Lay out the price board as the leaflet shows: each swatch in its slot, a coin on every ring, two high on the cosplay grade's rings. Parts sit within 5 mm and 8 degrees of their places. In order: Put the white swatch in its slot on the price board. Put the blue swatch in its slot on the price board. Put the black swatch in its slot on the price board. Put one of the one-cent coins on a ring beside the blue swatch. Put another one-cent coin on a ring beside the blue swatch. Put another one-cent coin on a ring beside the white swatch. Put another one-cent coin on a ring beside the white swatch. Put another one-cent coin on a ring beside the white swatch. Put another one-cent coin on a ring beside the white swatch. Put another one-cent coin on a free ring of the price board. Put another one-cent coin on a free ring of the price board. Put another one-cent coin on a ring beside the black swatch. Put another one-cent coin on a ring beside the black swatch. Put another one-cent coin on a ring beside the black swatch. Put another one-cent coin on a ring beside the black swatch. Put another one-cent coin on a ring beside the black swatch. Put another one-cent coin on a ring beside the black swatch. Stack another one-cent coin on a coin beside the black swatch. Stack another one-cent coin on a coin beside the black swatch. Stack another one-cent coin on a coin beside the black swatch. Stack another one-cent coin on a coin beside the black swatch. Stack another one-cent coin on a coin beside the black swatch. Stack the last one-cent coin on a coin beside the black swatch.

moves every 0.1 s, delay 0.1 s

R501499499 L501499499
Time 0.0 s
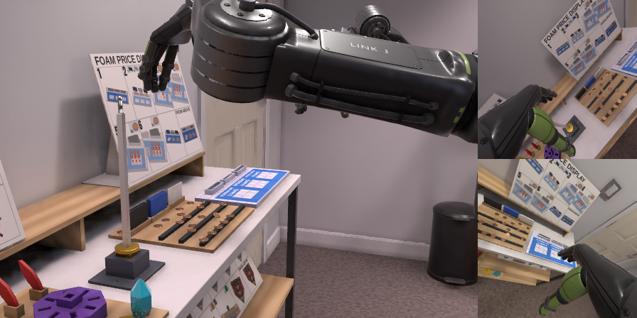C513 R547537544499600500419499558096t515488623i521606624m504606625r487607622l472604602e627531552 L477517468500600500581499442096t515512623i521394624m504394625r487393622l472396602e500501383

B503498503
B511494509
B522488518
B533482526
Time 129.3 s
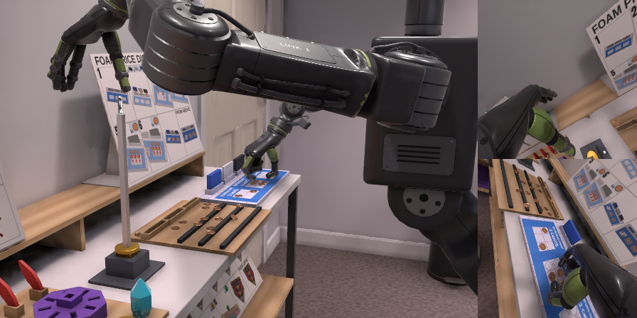C513 R514591590500600502409501459018t517524607i517569608m507544570r490541562l478540556e607522609 L437517474501600500595499469096t515512623i521394624m504394625r487393622l472396602e485501401

R487488456500510500500r500500502l501500502
R484494447500511500500m500500502r500500502
R483497446500512501500
R482498446500512501500l500500501e462528498
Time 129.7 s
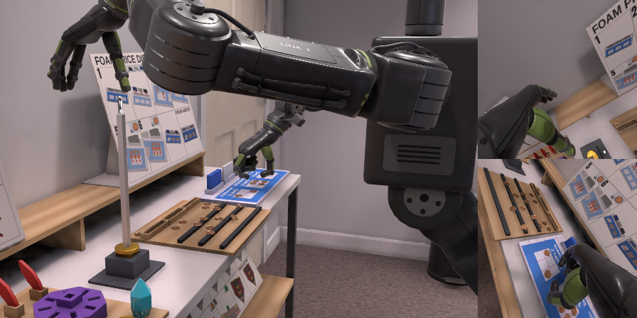C513 R509587572501600501404501473017t517524607i517569608m506544574r490540565l479539558e601526609 L437517474501600500595499469096t515512623i521394624m504394625r487393622l472396602e485501401

R483499446500512501500r500500501
R483498446500512501500
R483499446500512501500
R483499446500512501500
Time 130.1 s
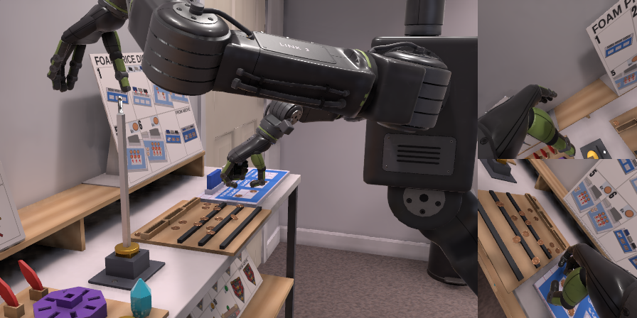C513 R501587548499600501400499491017t517525606i517569608m506544574r490540566l479539559e583540606 L437517474501600500595499469096t515512623i521394624m504394625r487393622l472396602e485501401

R483499446500512500500
R484499446500512500500e441527459
R484499446500512501500
R483498446500512501500
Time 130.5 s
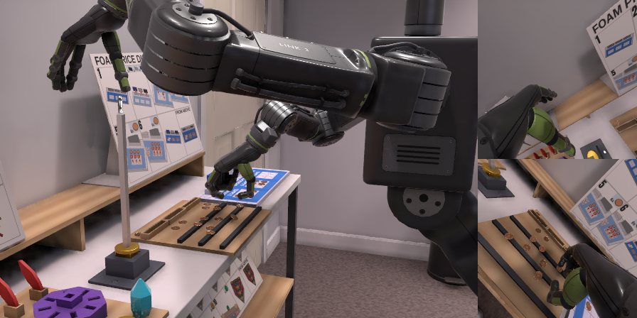C513 R494587525498600501400498509017t517525606i517569608m506544574r490540566l479539559e558555591 L437517474501600500595499469096t515512623i521394624m504394625r487393622l472396602e485501401

R484500446500511500500
R484503447501511501500
R485506451501511501500e469507446
R491511467500508501500e483505463
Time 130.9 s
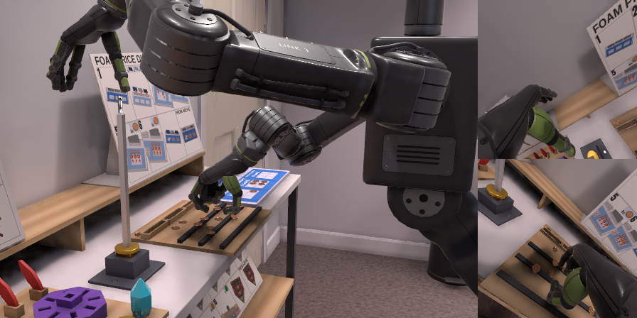C513 R487588501498600501404497526017t517525606i517569608m506544574r490540566l479539559e539562566 L437518474501600500595499469096t515512623i521394624m504394625r487393622l472396602e485501401

R496514484499505501500e496506482
R500513496499503500500
R501509500
hold
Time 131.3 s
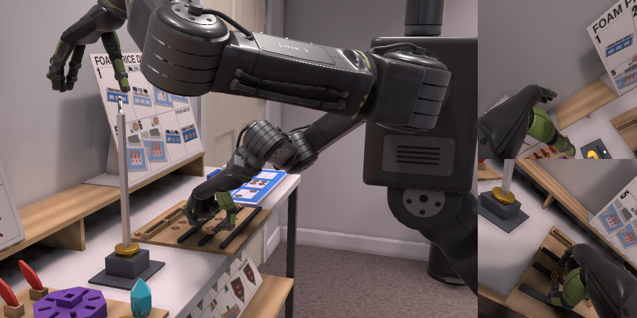C513 R485593495498600501406497534017t517525606i517569608m506544574r490540566l479539559e535565556 L437518474501600500595499469096t515512623i521394624m504394625r487393622l472396602e485501401

hold
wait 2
R501499501
hold
hold
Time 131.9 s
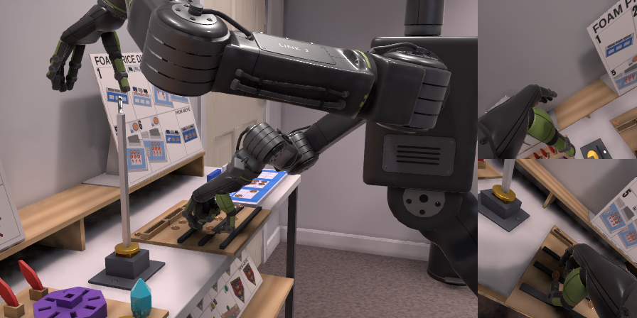C513 R484594495498600501406497533017t517525606i517569608m506544574r490540566l479539559e536565556 L437518474501600500595499469096t515512623i521394624m504394625r487393622l472396602e485501401

hold
hold
R501499502
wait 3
R501502501t500505500i500495500
R501503501
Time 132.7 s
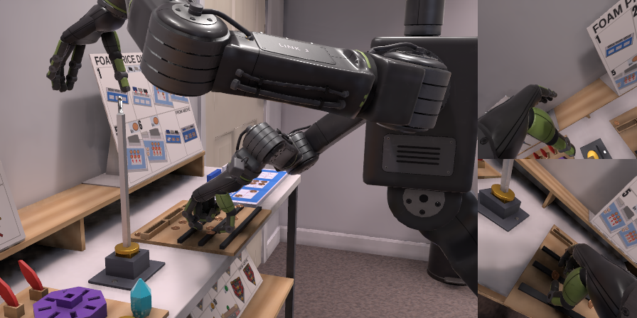C513 R484594495498600501406497533017t517525606i517569608m506544574r490540566l479539559e536565556 L437518474501600500595499469096t515512623i521394624m504394625r487393622l472396602e485501401

R501502501i500495500
R501500501500500501500i501495500
Rt500501500i501495500
Rt500497500i501495500
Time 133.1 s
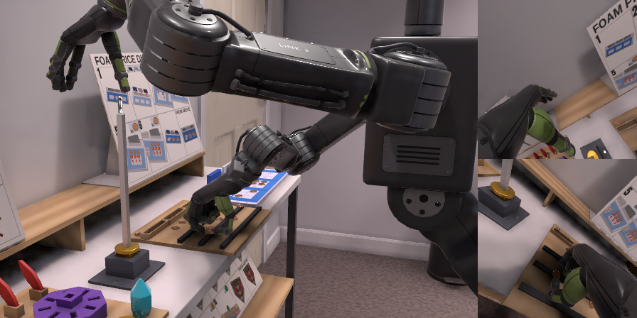C513 R484595495497600501406497534009t517529607i518564608m506544574r490540566l479539559e536566556 L437518474501600500595499469096t515512623i521394624m504394625r487393622l472396602e485501401

Rt500496500i501495500
Ri500495500
Ri500495500
Ri500495500
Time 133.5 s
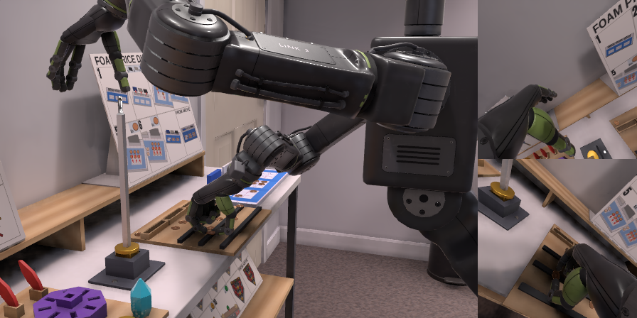C513 R484595495497600501406497534009t517526606i519558608m506544574r490540566l479539559e536566556 L437518474501600500595499469096t515512623i521394624m504394625r487393622l472396602e485501401

Rt500502500i500499499
Rt500505499i500497498m500500498r500500498l500500499
Rt500505498i501497497m500500497r500500497l501500497
Rm500500497
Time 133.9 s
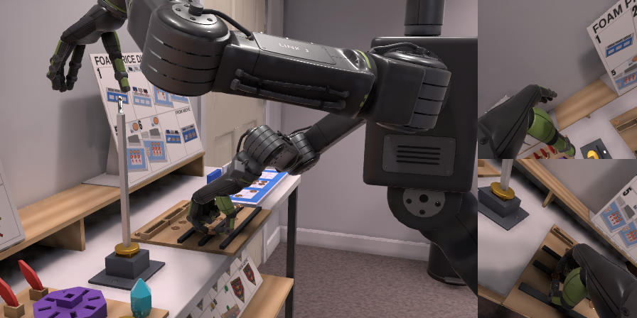C513 R484595495497600501406497533007t517527607i519556608m506544574r490540566l479539559e536566556 L437518474501600500595499469096t515512623i521394624m504394625r487393622l472396602e485501401

R500496501m500500497r500500497
R501491501500499500500m500500497r500500497l500500498
R502485503500497500500m500500497l500500498
R503481510500496500500m500500497r500500497l500500498
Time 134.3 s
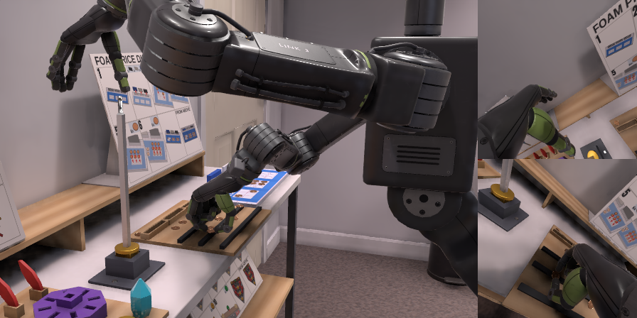C513 R484594495497600501406497533006t517529607i519557608m506544570r490540562l479539556e536565556 L437518474501600500595499469096t515512623i521394624m504394625r487393622l472396602e485501401

R507483526500493500500
R511488542500489499500m500500497r499501498l500501498e520488547
R514493550500488499500e530486555
R514497551500488500500e538486554
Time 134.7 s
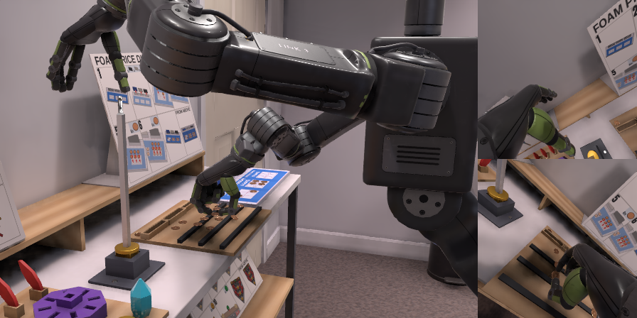C513 R487587506498600501403498522006t517529607i519557608m506544566r490540559l479540554e539561568 L437518474501600500595499469096t515512623i521394624m504394625r487393622l472396602e485501401

R515500551500488499500m500501499r500501499l500501499e544484550
R514500551500489499500e547480546
R514499551499489499500
R514500551499488499500
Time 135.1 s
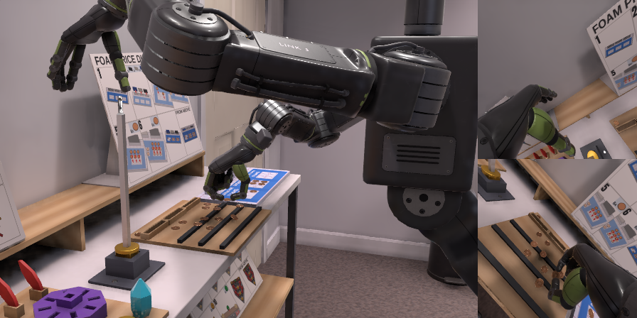C513 R492587528498600501400498505007t517529607i519557608m506544564r490542558l478541552e557554591 L437517474501600500595499469096t515512623i521394624m504394625r487393622l472396602e485501401

R514500551500488500500
R513499551500489500500
R513499551500489500500
R513500550500488499500
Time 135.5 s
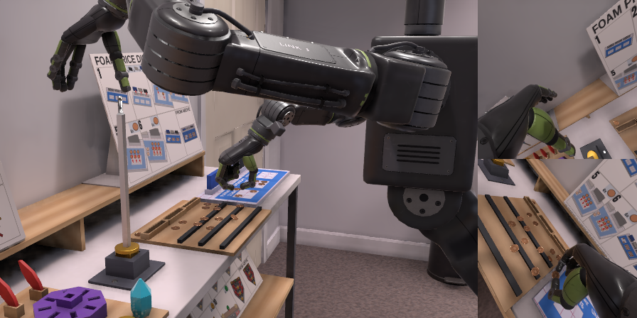C513 R497587550499600501401499487007t517529607i519557608m506545564r490542558l478541552e579542605 L437517474501600500595499469096t515512623i521394624m504394625r487393622l472396602e485501401

R513500550500488499500
R513499551500488500500
R513502550500488500500
R512506546500489500500
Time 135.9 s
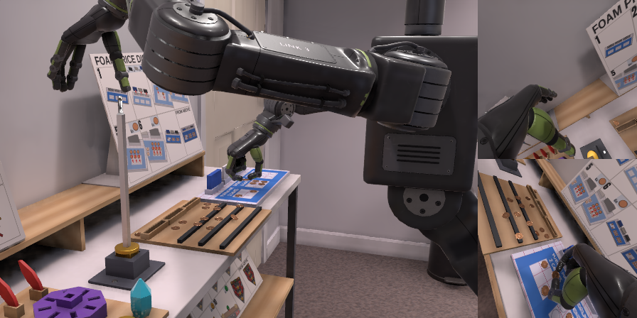C513 R503587573500600501405501470007t517529607i519557608m506545564r490542558l478541552e595530609 L437517474501600500595499469096t515512623i521394624m504394625r487393622l472396602e485501401

R509512531500492500500
R505515514500494500500
R503513504
R501508500501499500500
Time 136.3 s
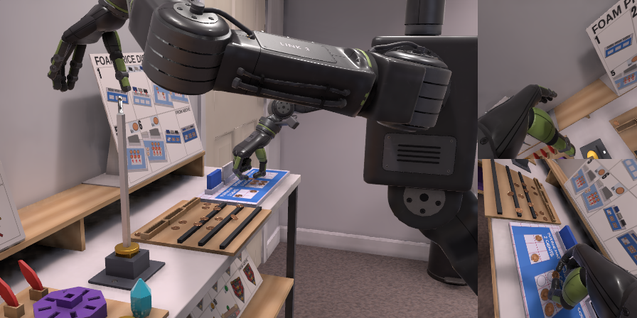C513 R506592587500600500409501458007t517529607i519557608m506545564r490542558l478541552e600528609 L437517474501600500595499469096t515512623i521394624m504394625r487393622l472396602e485501401

R501504499
hold
hold
hold
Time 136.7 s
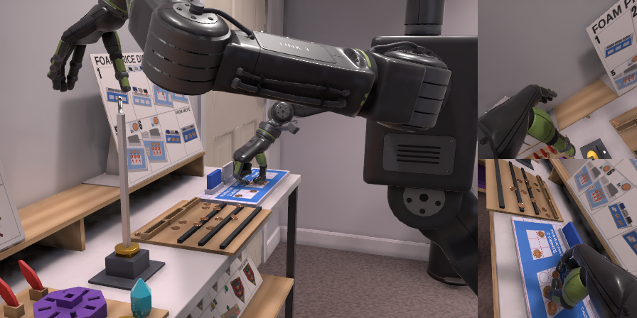C513 R506595588500600501410501457007t517529607i519557608m506545564r490542558l478541552e599529609 L437517474501600500595499469096t515512623i521394624m504394625r487393622l472396602e485501401

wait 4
R500499498
R500498497
hold
hold
hold
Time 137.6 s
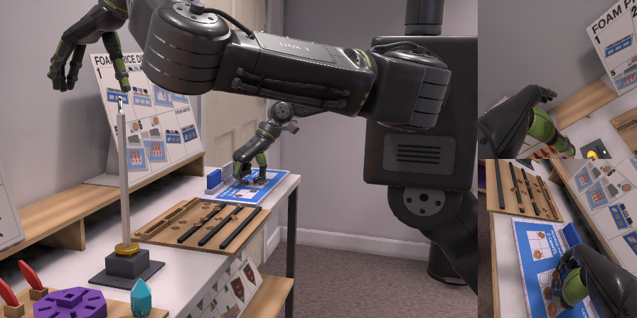C513 R506595587500600501410501457007t517529607i519557608m506545564r490542558l478541552e599529609 L437517474501600500595499469096t515512623i521394624m504394625r487393622l472396602e485501401

R500499498500499500500
R499500496
hold
hold
hold
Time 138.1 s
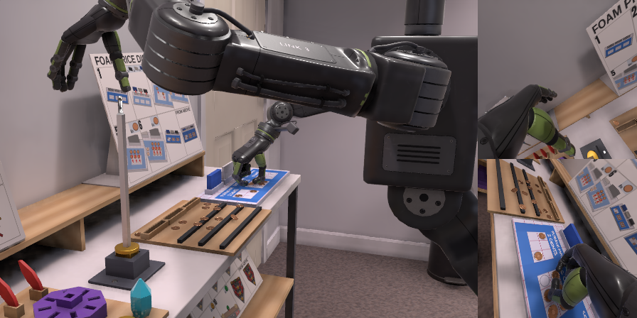C513 R506595586500600501410501456007t517529607i519557608m506545564r490542558l478541552e599529609 L437517474501600500595499469096t515512623i521394624m504394625r487393622l472396602e485501401

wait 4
R501500500500501499500t500501499i500498499
R501501500t500499500i500499500
Rt500498500i500502500
Rt500495501i500505500
R501495499t499492500i499513499m500499502r500500502l500500502
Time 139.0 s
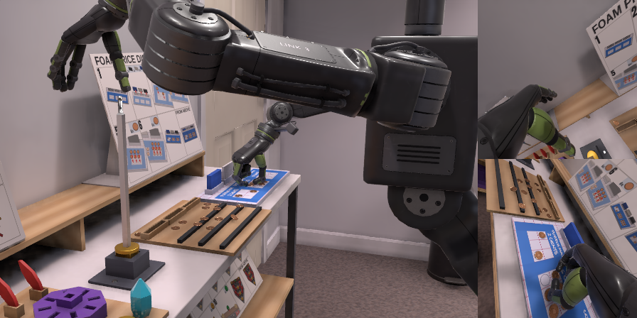C513 R506596587501600501410502457008t517528607i519557608m506545564r490542558l478541552e598529609 L437517474501600500595499469096t515512623i521394624m504394625r487393622l472396602e485501401

R501490499500501500500t499496500m500499505r500499504l500500503
R500484496500504501500t500500499m500499507l500500503
R499481491500507501500t500503500i499502500m500500506r500500504l501497504
R497483478500512500500m500500505r500501503l501498503
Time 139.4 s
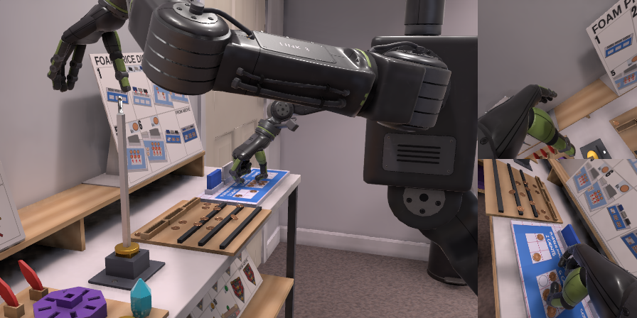C513 R506592586501600501409501459019t517522607i518570607m506543569r490541561l478541555e599528609 L437517474501600500595499469096t515512623i521394624m504394625r487393622l472396602e485501401

R496487466500516500500t500501500r500500502l501499503
R495493459500517501500r500500502l500500502
R494497457500518501500m500500501e479513499
R494499457500518501500l500500501e473519497
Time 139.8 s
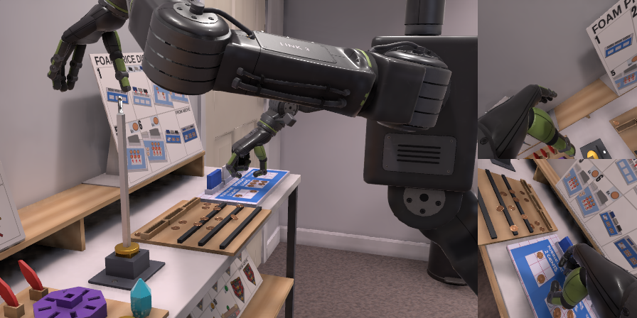C513 R504587574500600501402500479017t517524607i517570608m506543574r490541564l479539559e597529609 L437517474501600500595499469096t515512623i521394624m504394625r487393622l472396602e485501401

R493498458500518501500r500499501
R494499458500518501500
R494499458501518501500
R494502458501518501500
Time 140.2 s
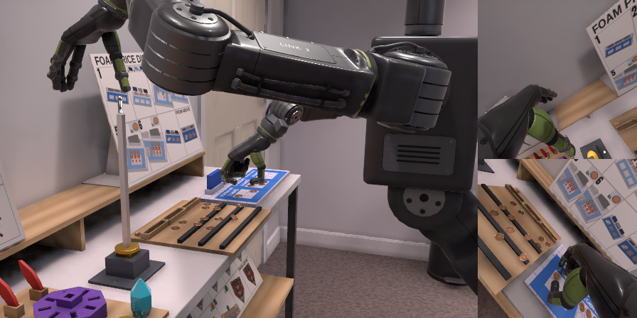C513 R502587555499600501400499506017t517524606i517570608m506543574r490540566l478539559e583540606 L437517474501600500595499469096t515512623i521394624m504394625r487393622l472396602e485501401

R495506461500517501500
R497511473500513501500
R499514486501508500500
R501513494501504500500
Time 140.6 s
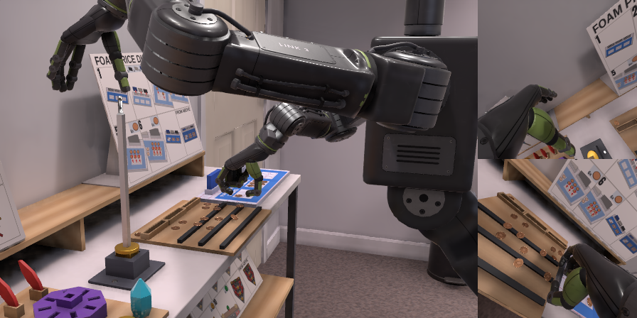C513 R499590540497600501405497530017t517524606i517570608m506543574r490540566l479539559e567554596 L437518474501600500595499469096t515512623i521394624m504394625r487393622l472396602e485501401

R501509498500502500500
R501505500
hold
hold
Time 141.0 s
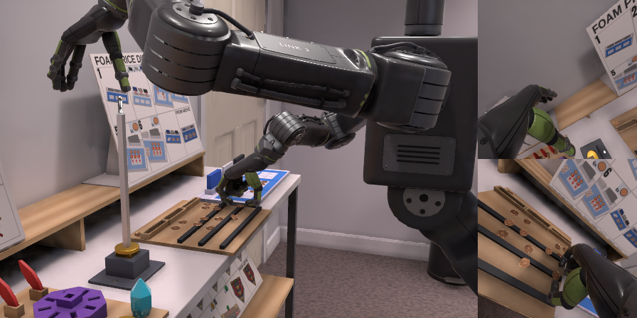C513 R499594538497600502406497534017t517524606i517570608m506543574r490540566l479539559e566557593 L437517474501600500595499469096t515512623i521394624m504394625r487393622l472396602e485501401

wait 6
R501499501
hold
hold
hold
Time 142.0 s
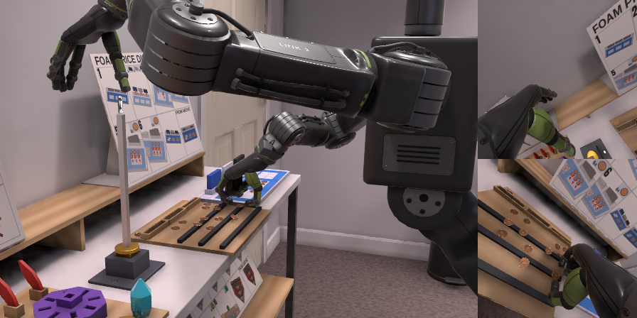C513 R499594539497600502406497534017t517524606i517570608m506543574r490540566l479539559e566557593 L437517474501600500595499469096t515512623i521394624m504394625r487393622l472396602e485501401

R501501500t501505500i501495500
R501502500
R501502500i500495500
Rt500502500i500495500
Ri501495500
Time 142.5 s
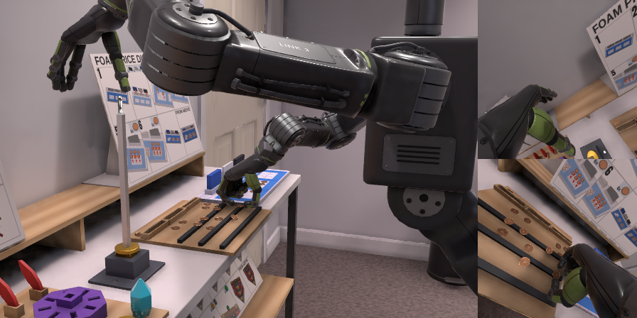C513 R499595539497600502406497534010t518529606i518565608m506543574r490540566l479539559e567557593 L437517474501600500595499469096t515512623i521394624m504394625r487393622l472396602e485501401

Rt500501500i501495500
Rt500503500i501495500
Rt500504500i500495500
Rt500500499i500499499
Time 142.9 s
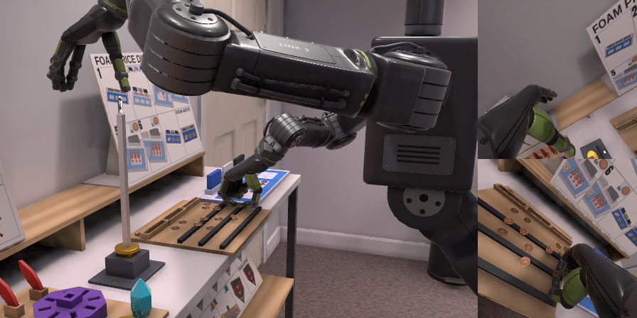C513 R499595539497600502406497534006t518530607i519560608m506543574r490540566l479539559e567557593 L437517474501600500595499469096t515512623i521394624m504394625r487393622l472396602e485501401

Rt500502498i500497498m500500498r500500499l500500499
Rt501503498m500500497r500500497l501500497
Rt500504498i500496498m500500497
Ri501495498m500500497r500500497
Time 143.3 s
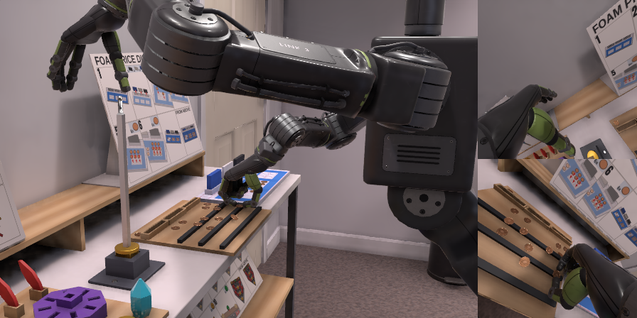C513 R499595539497600502406497534006t518531606i518560608m506543573r490540565l479539558e567557593 L437517474501600500595499469096t515512623i521394624m504394625r487393622l472396602e485501401

R500499500m500500497r500500497l501500498
R500495500m500500497l500500498
R501491500500498500500m500500497r500500497l500500498
R502485502500496500500
